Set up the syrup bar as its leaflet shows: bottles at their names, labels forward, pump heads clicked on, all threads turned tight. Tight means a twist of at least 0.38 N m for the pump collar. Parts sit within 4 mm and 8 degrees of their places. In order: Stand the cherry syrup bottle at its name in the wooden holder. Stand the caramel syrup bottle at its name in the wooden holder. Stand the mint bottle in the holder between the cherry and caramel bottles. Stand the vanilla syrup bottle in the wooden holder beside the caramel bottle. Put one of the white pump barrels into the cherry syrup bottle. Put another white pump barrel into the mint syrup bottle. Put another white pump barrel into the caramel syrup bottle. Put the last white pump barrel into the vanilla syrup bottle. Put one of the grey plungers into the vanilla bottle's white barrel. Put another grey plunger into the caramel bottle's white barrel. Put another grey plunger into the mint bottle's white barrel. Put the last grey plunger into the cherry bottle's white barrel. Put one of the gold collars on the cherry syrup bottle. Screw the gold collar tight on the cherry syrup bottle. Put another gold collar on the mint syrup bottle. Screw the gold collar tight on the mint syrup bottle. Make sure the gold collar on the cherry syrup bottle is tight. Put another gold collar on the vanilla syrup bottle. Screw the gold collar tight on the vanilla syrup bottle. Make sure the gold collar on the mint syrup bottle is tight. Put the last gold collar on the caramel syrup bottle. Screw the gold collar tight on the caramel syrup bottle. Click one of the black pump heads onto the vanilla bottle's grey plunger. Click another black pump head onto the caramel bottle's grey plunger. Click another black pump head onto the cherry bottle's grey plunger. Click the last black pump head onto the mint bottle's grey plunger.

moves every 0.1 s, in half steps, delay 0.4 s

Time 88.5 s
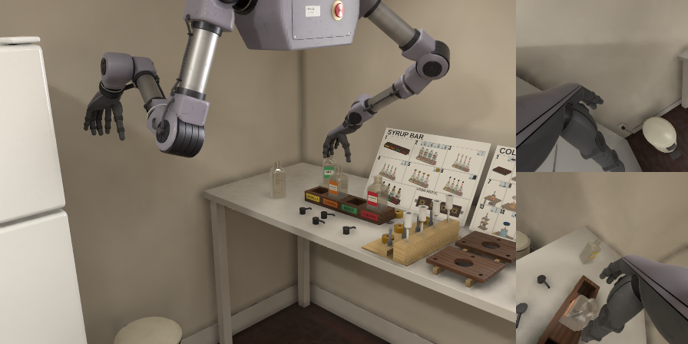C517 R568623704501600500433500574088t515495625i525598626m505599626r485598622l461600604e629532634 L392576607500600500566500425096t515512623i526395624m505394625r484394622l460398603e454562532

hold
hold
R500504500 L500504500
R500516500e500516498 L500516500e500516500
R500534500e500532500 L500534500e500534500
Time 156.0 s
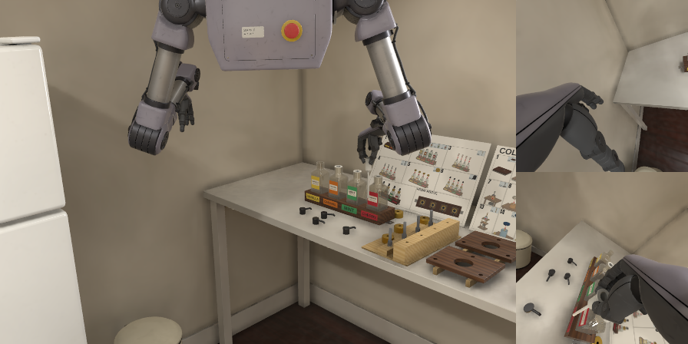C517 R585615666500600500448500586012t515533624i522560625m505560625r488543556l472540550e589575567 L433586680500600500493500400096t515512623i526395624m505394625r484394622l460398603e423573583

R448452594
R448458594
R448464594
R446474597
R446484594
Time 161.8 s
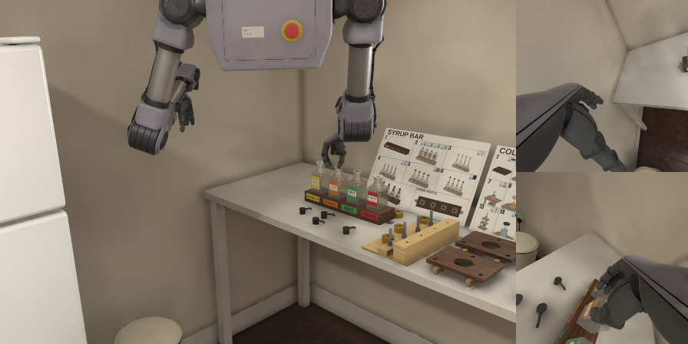C517 R564630691499600503427497568033t515523624i523570625m505571625r489540567l473538560e566574599 L433586680500600500493500400096t515512623i526395624m505394625r484394622l460398603e423573583

R537518398499470501500
R537518395499468501500
R536520397499468499500
R537520398499470499500
R536518397497470500500
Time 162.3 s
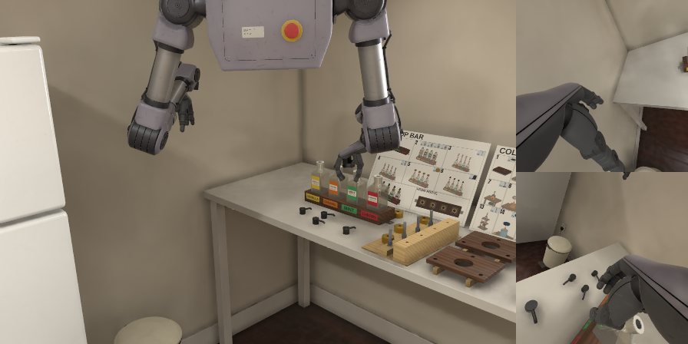C517 R575635661499600502410498543034t515522624i523571625m505571625r489540567l473538560e583576575 L433586680500600500493500400096t515512623i526395624m505394625r484394622l460398603e423573583

R537518398497472500500
R537518398500472500500
R536518400500474500500
R537518395499474499500
R533518402497476500500
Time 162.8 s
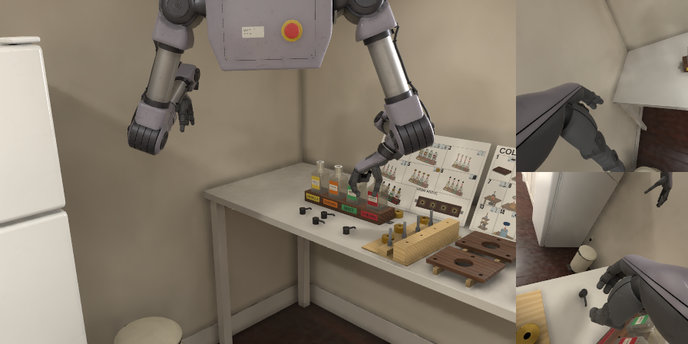C517 R584640633499600500401499516034t515522624i523571625m505571625r489540567l473538560e597570556 L433586680500600500493500400096t515512623i526395624m505394625r484394622l460398603e423573583

R530516411499480501500
R524520433500484500500
R514528464
R502528486500496500500
R500514497
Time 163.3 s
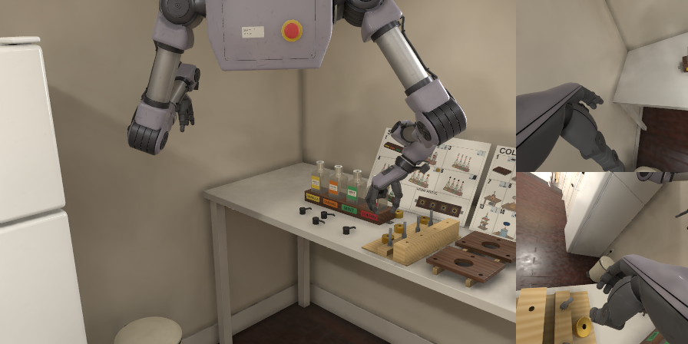C517 R592644610500600500400500496034t515522624i523571625m505571625r489540567l473538560e606562544 L433586680500600500493500400096t515512623i526395624m505394625r484394622l460398603e423573583

R501502499499498499500
hold
R499500501
hold
R500508500t500502500i500497500m500497500
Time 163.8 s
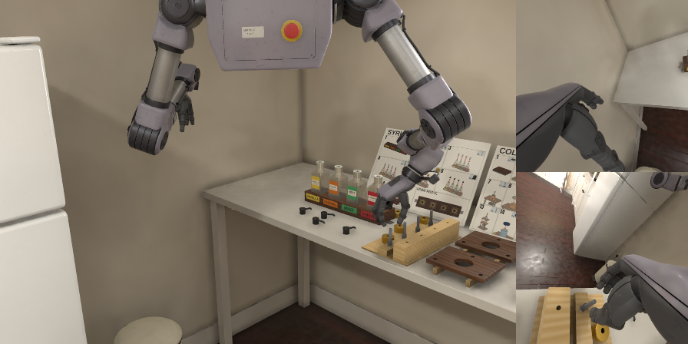C517 R595649602500600500401500490034t515522624i523571625m505571625r489540567l473538560e607560541 L433586680500600500493500400096t515512623i526395624m505394625r484394622l460398603e423573583

R500520500t500504500i500496500m500495500
R499532501i500495500
R497540503t500503500i500495500m500495500
R499540501t500503500i500495500m500495500
R499532499i500495500m500495500
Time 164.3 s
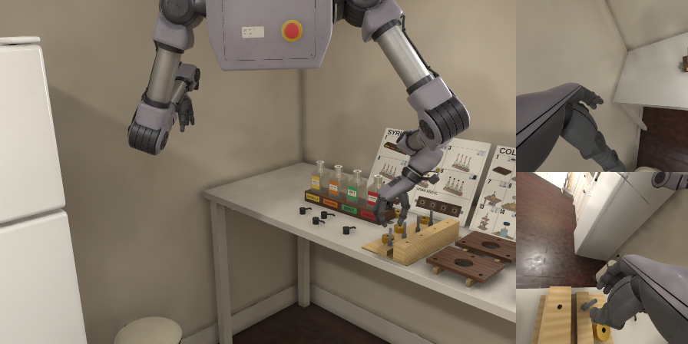C517 R595650603500600500401500489032t515523624i523570625m505570625r489540567l473538560e607560541 L433586680500600500493500400096t515512623i526395624m505394625r484394622l460398603e423573583

R501522499t500503500i500495500m500495500
Rt500503500i500495500m500495500
Rt500503500i500495500m500495500
Rt500504500i500495500m500495500
R500500500t500504500i500495500m500495500
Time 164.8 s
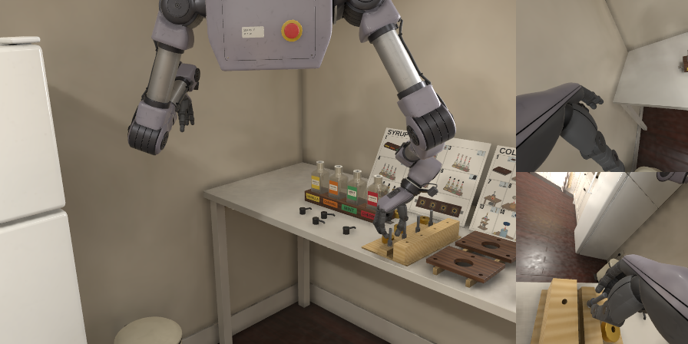C517 R595660603500600500401500490018t515528624i522561625m505561625r489540567l473538560e600566546 L433586680500600500493500400096t515512623i526395624m505394625r484394622l460398603e423573583

Rt500504500i499495500m500495500
Rt500504500i500495500m500495500
Rt500504500
Rt500502499i500498499m500499499r500500499
Rt500507498i500496498m500497498r500500498l500500498
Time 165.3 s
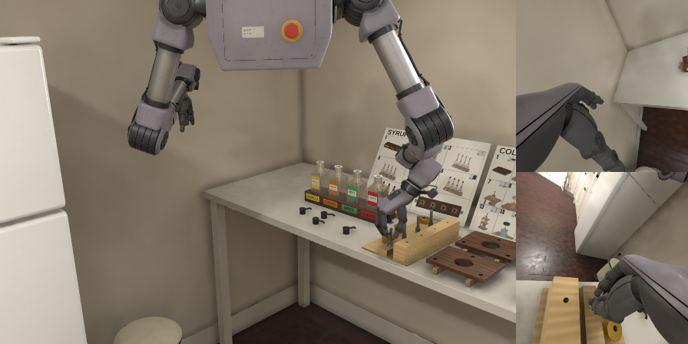C517 R595660603500600500401500490006t515533624i521555626m505554625r489540567l473538560e600566546 L433586680500600500493500400096t515512623i526395624m505394625r484394622l460398603e423573583

Rt501512496i500494497m500495497r500500497
Rt501512496r500500497l500500497
Rt501512496i499493498m500494497r500500497
Rr500500497l500500498
Rm500493497r500500497l500500498
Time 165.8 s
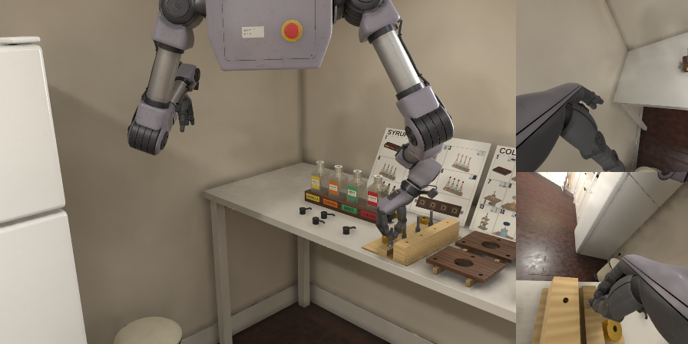C517 R595660603500600500401500490001t515535624i521552625m505552625r489540565l473538558e600566546 L433586680500600500493500400096t515512623i526395624m505394625r484394622l460398603e423573583

R500490500r500500497l500500498
R500468500
R498450511500504500500r500501497l500501498
R489444539500510500500
R479448567500514500500
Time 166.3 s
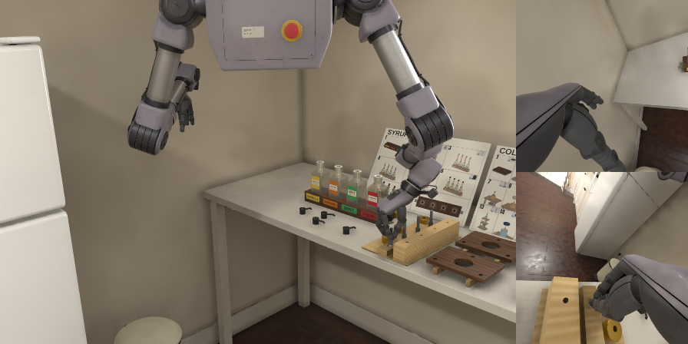C517 R595659603500600500401500490000t515536624i521551626m505551625r489540560l473538555e600565546 L433586680500600500493500400096t515512623i526395624m505394625r484394622l460398603e423573583

R468458590500518500500r500501499l500501498
R464466600499522501500
R463468605501524501500
R463466608501524501500r500501499l500501499
R463468608500524500500
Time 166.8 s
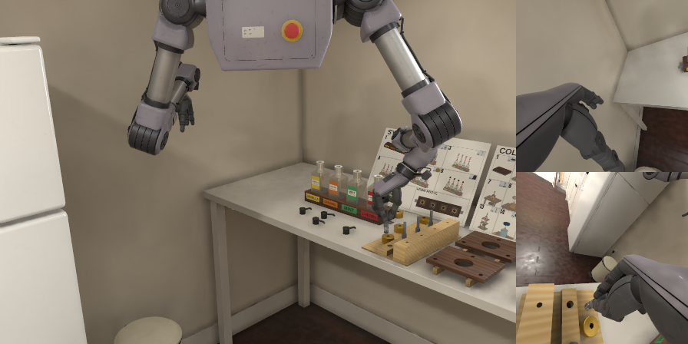C517 R592647613501600500400501497000t515536624i521551626m505551625r488541557l473539553e604563545 L433586680500600500493500400096t515512623i526395624m505394625r484394622l460398603e423573583

R463468605500526500500
R463468608500528500500
R464468603500526500500
R465468606501526499500
R464468603501526499500
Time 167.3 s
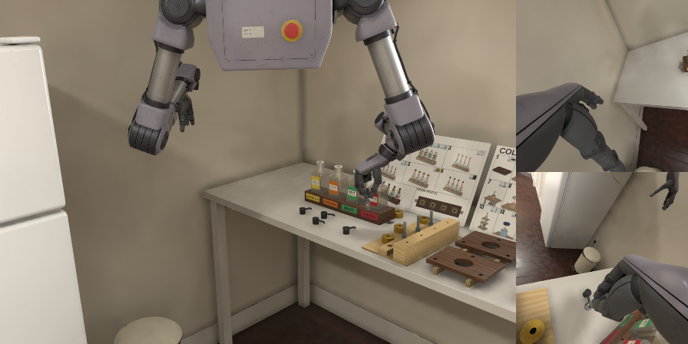C517 R581638643500600500402500522000t515536624i521551626m505551625r488543556l472540551e592573564 L433586680500600500493500400096t515512623i526395624m505394625r484394622l460398603e423573583

R463466605501528499500
R464466603500528500500
R465466606500526500500
R465468606501526499500
R463468608503526500500
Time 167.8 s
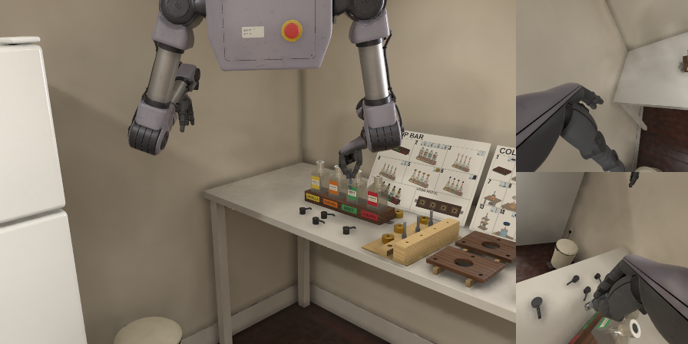C517 R572630668500600499409500542000t515536624i521551626m505551625r488543556l472540551e581576581 L433586680500600500493500400096t515512623i526395624m505394625r484394622l460398603e423573583

R464470603503524500500
R463470605501522499500
R464472603501522499500
R467476598501518499500
R475490577501514499500
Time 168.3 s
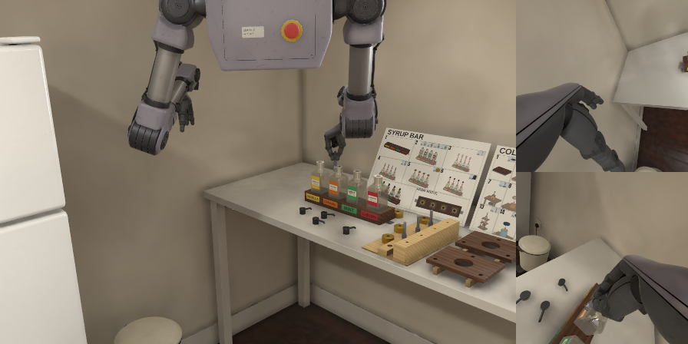C517 R563622696499600500422500563000t515536624i521551626m505551625r488543556l472540551e568573603 L433586680500600500493500400096t515512623i526395624m505394625r484394622l460398603e423573583

R483508547501510499500
R492520520
hold
hold
hold
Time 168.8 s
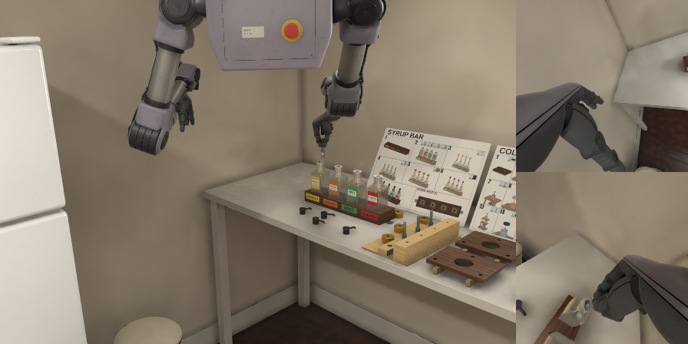C517 R554617721500600499434500575000t515536624i521551626m505551625r488543556l472540551e560559626 L433586680500600500493500400096t515512623i526395624m505394625r484394622l460398603e423573583

hold
hold
R496508502504500501500
R493516505508500500500
R493520502
R499520501
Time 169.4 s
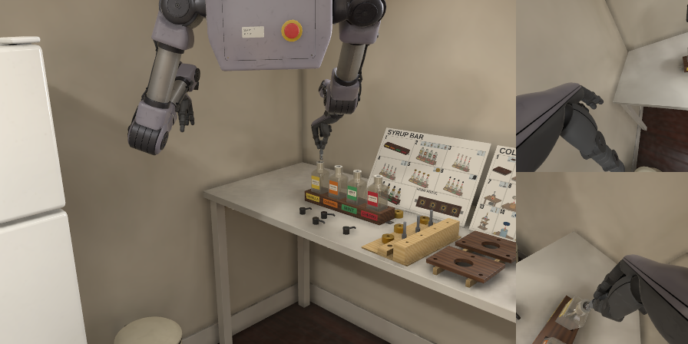C517 R554619722500600500434500575000t515536624i521551626m505551625r488543556l472540551e559559627 L433586680500600500493500400096t515512623i526395624m505394625r484394622l460398603e423573583

R500520500
R503524500
R500530500
R500532500
R500530500
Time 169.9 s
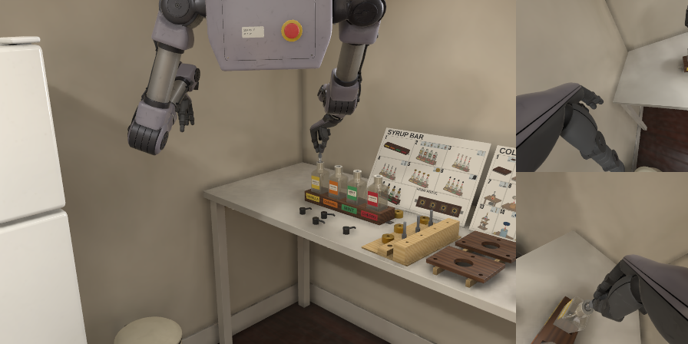C517 R553624722500600504434497575000t515536624i521551626m505551625r488543556l472540551e559559627 L433586680500600500493500400096t515512623i526395624m505394625r484394622l460398603e423573583

R500524500
R500512500
hold
hold
hold
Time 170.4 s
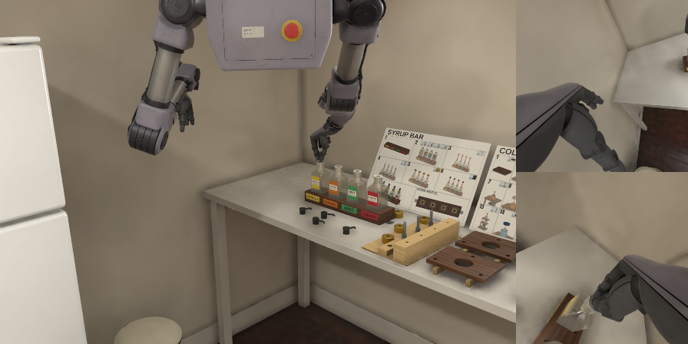C517 R553631722500600503434498575000t515536624i521551626m505551625r488543556l472540551e560557629 L433586680500600500493500400096t515512623i526395624m505394625r484394622l460398603e423573583

Rt501508498i500496498m500495497
R499500499t500503499i500498499m500498499
Rt500499500i500501500m500501500
hold
Ri500501500m500501500
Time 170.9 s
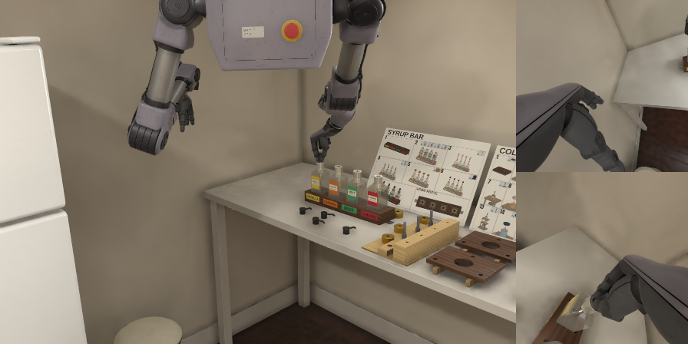C517 R553631722500600504434497575000t515536624i521551625m505551625r488543556l472540551e560557629 L433586680500600500493500400096t515512623i526395624m505394625r484394622l460398603e423573583

Rt500499500i500501500m500501500
Rt500497500i500503500m500503500
Rt500493500i501509500m500510500r500499503l500499502
Rt500490500i501516500m500515499r500499505l500499504
Rt500489500i501514500m500514500r500499505l500499504
Rt500493500m500508500r500499506l500499505
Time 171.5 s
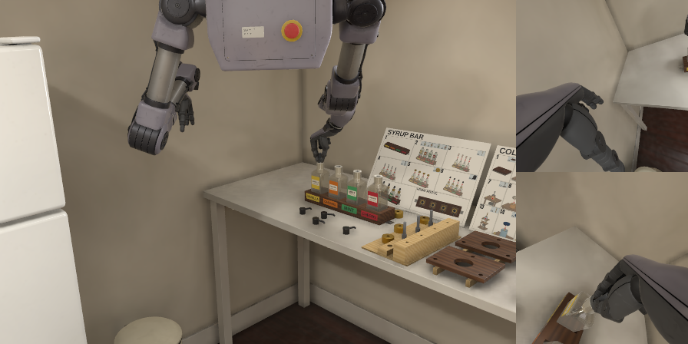C517 R553631722500600504434497575004t515534624i521553626m505553626r488543556l472540551e560557629 L433586680500600500493500400096t515512623i526395624m505394625r484394622l460398603e423573583

Rt500498500r500499505l500499504
R500496500i500501500m500501500r500499504l500499504
R500478500t500499500i500502500m500502500
R503458497t500500501
R508440486500496500500
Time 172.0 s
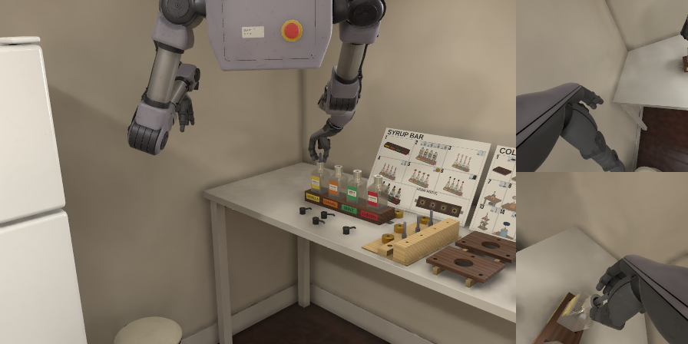C517 R553631722500600504434497575033t515522624i522569625m505569625r489541563l473539557e560557629 L433586680500600500493500400096t515512623i526395624m505394625r484394622l460398603e423573583

R518442465499492501500t500501500
R533468435499488501500
R545502411497484500500
R551522398497482500500
R553526399499480501500
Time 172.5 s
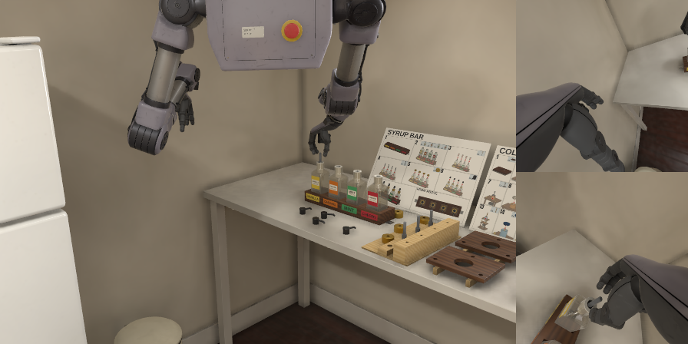C517 R554621720500600504433497574035t515522625i523571625m505571625r489540565l473538560e560562623 L433586680500600500493500400096t515512623i526395624m505394625r484394622l460398603e423573583

R551528400499480501500
R551528400497478500500
R553530396497476500500
R553528399497476500500
R551528400497478500500
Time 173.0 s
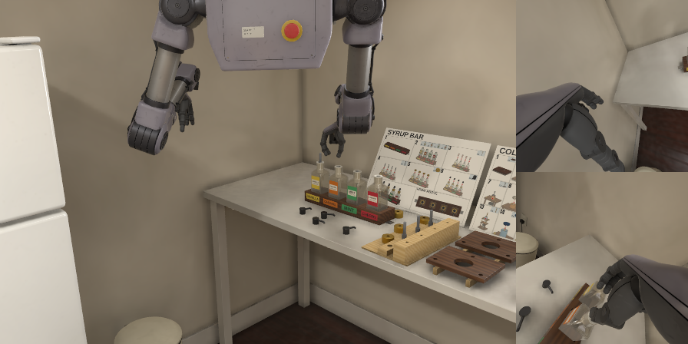C517 R565622699500600504424497565034t515522624i523571625m505571625r489540566l473538560e568571606 L433586680500600500493500400096t515512623i526395624m505394625r484394622l460398603e423573583

R550528402499478501500
R551530400499476501500
R551528400497476500500
R553528399497478500500
R550528402497478500500
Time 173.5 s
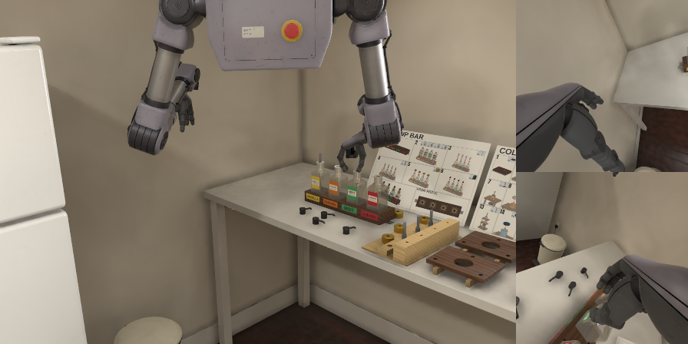C517 R579630671500600502412499547034t515522624i523571625m505571625r489540566l473538560e587575581 L433586680500600500493500400096t515512623i526395624m505394625r484394622l460398603e423573583

R550526402500478500500
R550526402500480500500
R550528402497482500500
R550528402497482500500
R547526408499484499500
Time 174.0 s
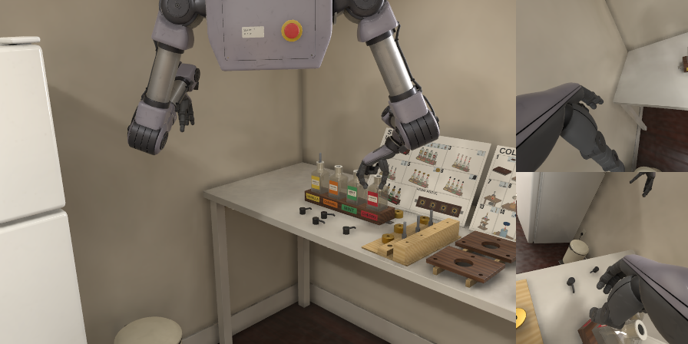C517 R591636647500600501404499529034t515522624i523571625m505571625r489540566l473538560e601570566 L433586680500600500493500400096t515512623i526395624m505394625r484394622l460398603e423573583

R541526421500486500500
R525530449500490500500
R510530477
R500520494
R500508500499498501500
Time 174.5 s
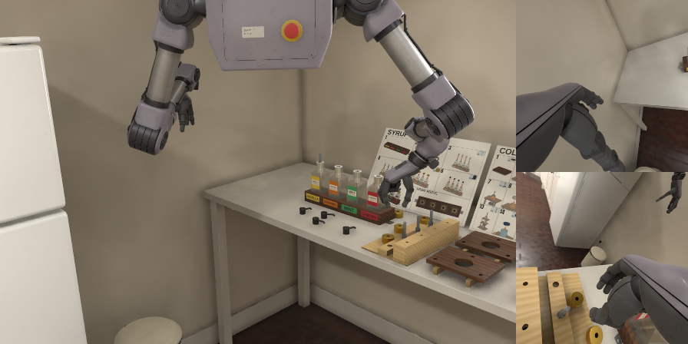C517 R604643621500600500401500512034t515522624i523571625m505571625r489540566l473538560e614559551 L433586680500600500493500400096t515512623i526395624m505394625r484394622l460398603e423573583

hold
hold
R501514499t500501500i500498500m500498500
R503528500500500497500t500505500i499495500m500495500
R503540500i499494500
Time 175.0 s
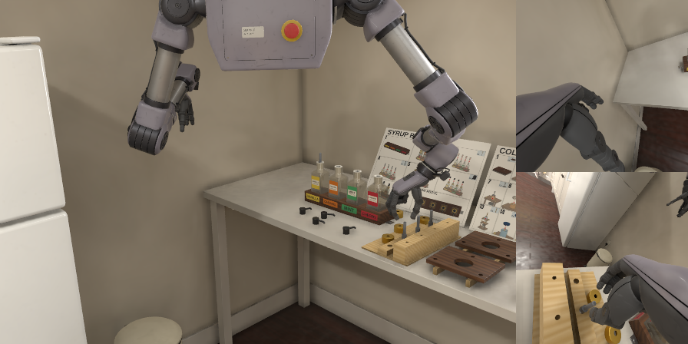C517 R608649614499600500400499507034t515522624i523571625m505571625r489540566l473538560e614559550 L433586680500600500493500400096t515512623i526395624m505394625r484394622l460398603e423573583

R501542501t500504500i499494500m500495500
R501536501t500504500i499494500m500495500
R501526501t500504500i499494500m500495500
R500514500t500504500i499494500m500495500
R500504500t500504500i499494500m500495500
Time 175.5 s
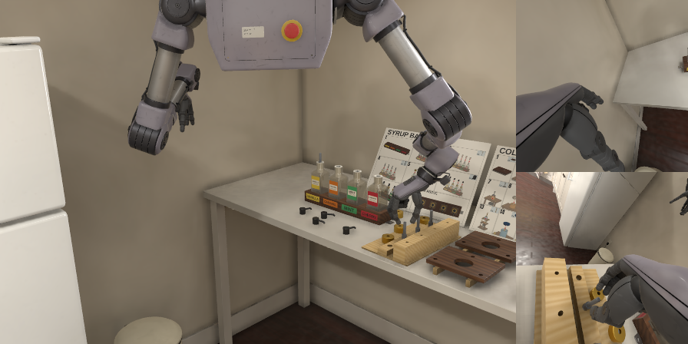C517 R608654614500600500400500507026t515526624i522567626m505567625r489540566l473538560e611561553 L433586680500600500493500400096t515512623i526395624m505394625r484394622l460398603e423573583

Rt500504500i499494500m500495500
Rt500504500i499493500m500495500
Rt500504500m500495500
Rt500504500m500495500
Rt500501500i500496499m500499500
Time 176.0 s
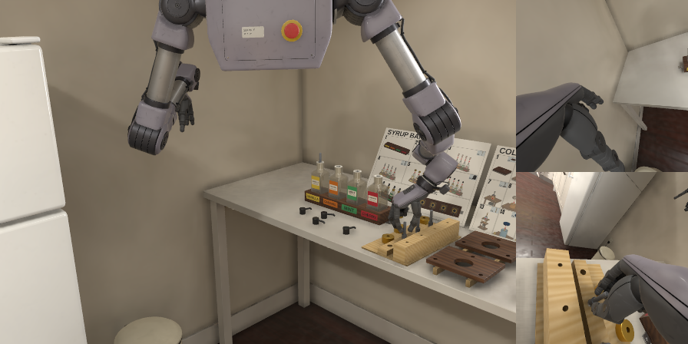C517 R608660614500600500400500507012t515532624i521558626m505560625r489540566l473538560e608565556 L433586680500600500493500400096t515512623i526395624m505394625r484394622l460398603e423573583

Rt500505498i499494498m500499499l500500499
Rt501509497i499492498m500497498r500500497l500500497
Rm500497498
Rt501510497m500496498r500500497
Rm500496498r500500497l500500498
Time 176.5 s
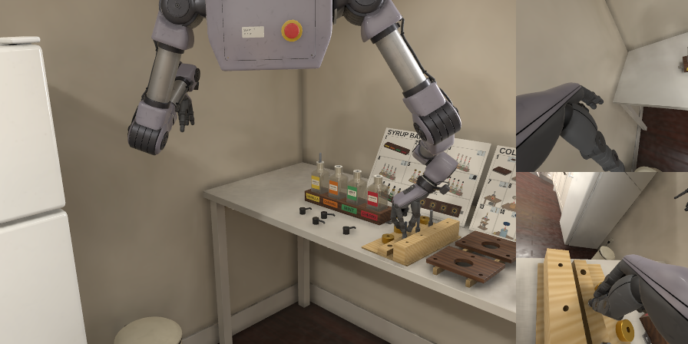C517 R608660614500600500400500507003t515535625i521552626m505554626r489540566l473538560e608565556 L433586680500600500493500400096t515512623i526395624m505394625r484394622l460398603e423573583

Ri500497499l500500498
Rr500500497l500500498
R500496500t502510497r500501497l500500498
R500478500
R499456504m500495498r500501498l500501498
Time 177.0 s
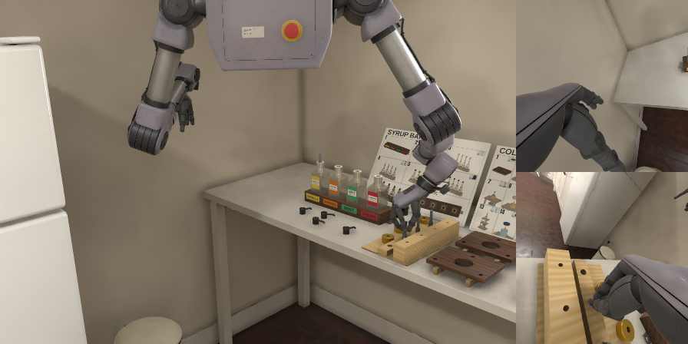C517 R608660614500600500400500507000t515536624i520548625m505553625r489540561l473538556e608565556 L433586680500600500493500400096t515512623i526395624m505394625r484394622l460398603e423573583

R491442524500502500500
R479440549500504500500t502511497i500496499r500501498l500501498
R465444576500506503500t501509498
R460452591500508503500r500501499l500501499
R456454601500508500500t501509497
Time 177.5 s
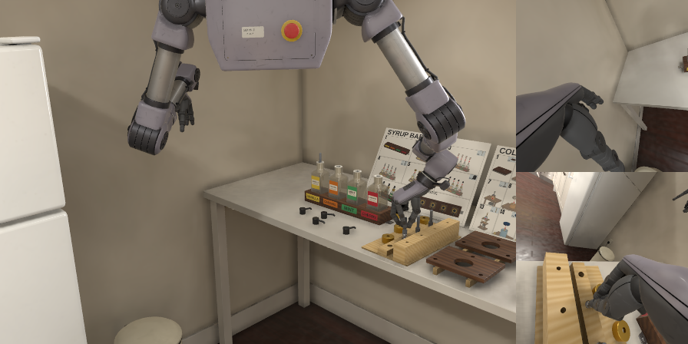C517 R608654615501600500400501507000t515537624i521549625m505553625r488541557l473538553e611561553 L433586680500600500493500400096t515512623i526395624m505394625r484394622l460398603e423573583

R457454599500508500500l500501499
R459456598500510500500
R459454601500510500500
R456454601500510500500
R457456597500508500500
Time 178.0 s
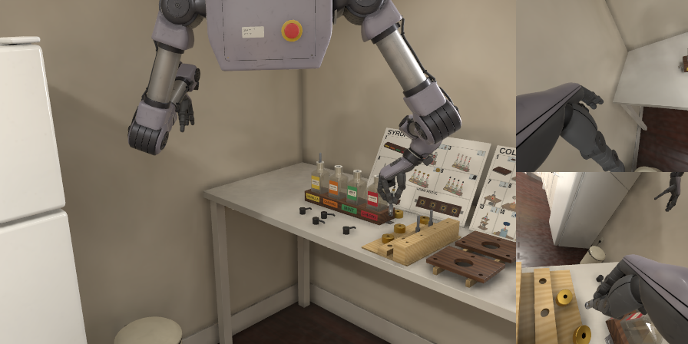C517 R599640637500600500401500513000t515537624i521549625m505553625r488543556l472540551e606567564 L433586680500600500493500400096t515512623i526395624m505394625r484394622l460398603e423573583

R459456598500508500500
R459456601501510499500
R457456599501510499500
R456460598500508500500
R456464604500508500500
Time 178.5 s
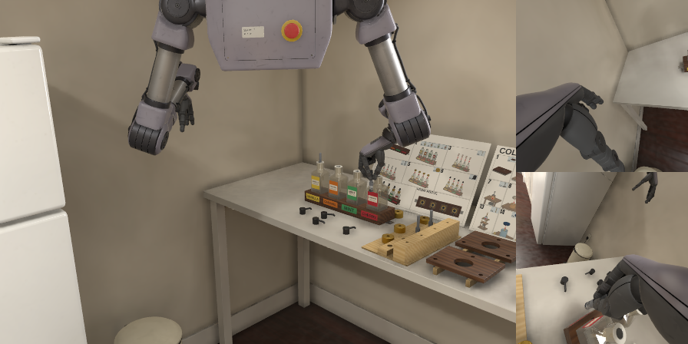C517 R589629660500600500402500521000t515537624i521549625m505553625r488543556l472540550e596572580 L433586680500600500493500400096t515512623i526395624m505394625r484394622l460398603e423573583

R457470602500508500500
R458480595501506499500t502511496m500494496
R464490584501506499500t502512496i500495498m500493496
R473506559t502513496i500494498
R486520530t501512496
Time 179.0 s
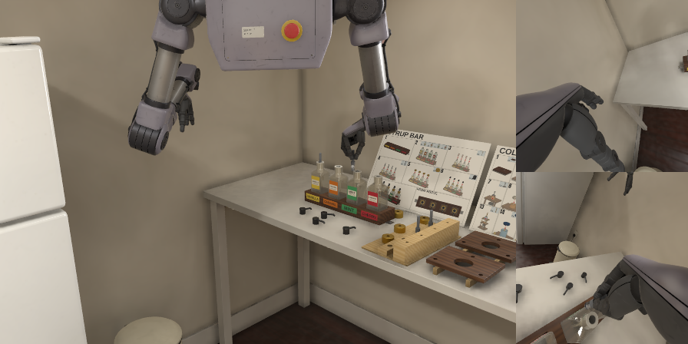C517 R576618689500600499404500530000t515537624i521549625m505553625r488543556l472540550e580568611 L433586680500600500493500400096t515512623i526395624m505394625r484394622l460398603e423573583

R496518507
Rt501510496i500495498m500494497
R501500501t501509497i500497499
Rt501508497
Rt501509497i500499500
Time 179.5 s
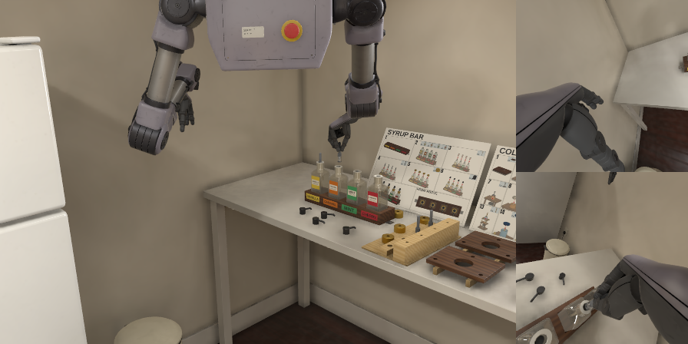C517 R569618705500600499405500533000t516538624i521549625m505553625r488543556l472540550e574561623 L433586680500600500493500400096t515512623i526395624m505394625r484394622l460398603e423573583

hold
R494502503493500490500
R489506503487500482500
R487510505490500485500
R494518500
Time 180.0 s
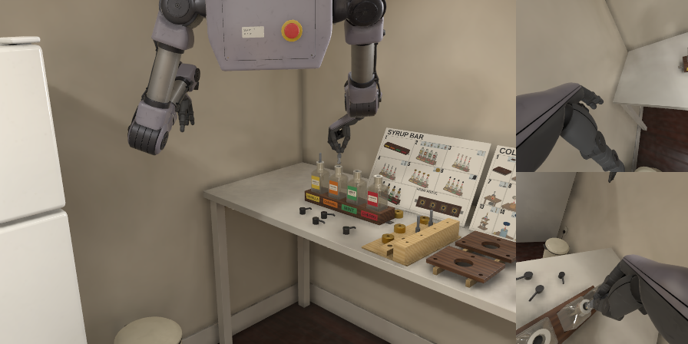C517 R569619705500600500405500533000t515537624i520548625m505553625r488543556l472540550e574561623 L433586680500600500493500400096t515512623i526395624m505394625r484394622l460398603e423573583

R501522499
R500524500
R500532500
R503542494t501511496
R503540494t501512496i500498499m500492496
